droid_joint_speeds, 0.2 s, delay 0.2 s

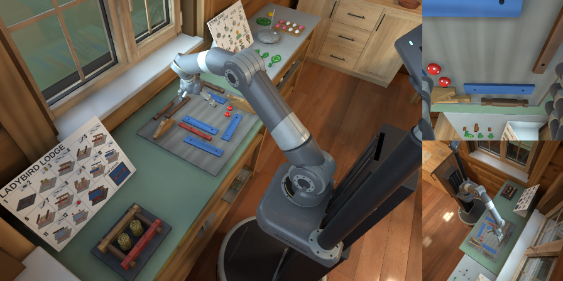R joints 7 47 -15 78 -33 59 -20, 688 -296 119, -1 -42 -91, 100 -2 0, 152, tips 0 -93 176, 30 91 178, 0 90 178, -30 90 178. Torso joints 729. Base. Camera 104 614 1025, 31 -58 -75, -85 -52 4

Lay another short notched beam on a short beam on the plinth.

[0.41, 0.52, -0.02, -0.85, -0.01, 0.17, -0.40, 0.00, 0.000, 0.000, 0.000, 0.000, 0.000, 0.000, 0.000, 0.000, 0.000, 0.000, 0.000, 0.000, 0.000, 0.000, 0.000, 0.00]
